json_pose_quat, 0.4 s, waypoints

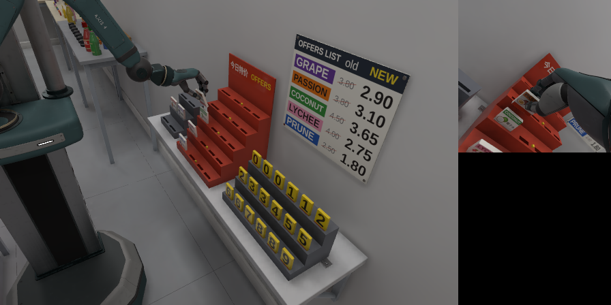R 92 602 224, 9 48 -87, -1 87 48, 4, tips 15 36 124, 24 55 125, 7 55 125. Base. Camera 968 176 688, -68 43 -60, 52 85 2
{"arm": {"position": [0.092, 0.602, 0.224], "rotation": [0.047, 0.005, 0.967, 0.251], "gripper": 0.004, "thumb": [0.015, 0.036, 0.124], "index": [0.024, 0.055, 0.125], "middle": [0.007, 0.055, 0.125]}, "base": [0.000, 0.000, 0.000]}

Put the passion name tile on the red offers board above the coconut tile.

{"arm": {"position": [0.094, 0.613, 0.237], "rotation": [0.047, 0.005, 0.966, 0.255], "gripper": 0.000, "thumb": [0.016, 0.046, 0.121], "index": [0.023, 0.051, 0.123], "middle": [0.006, 0.052, 0.124]}}
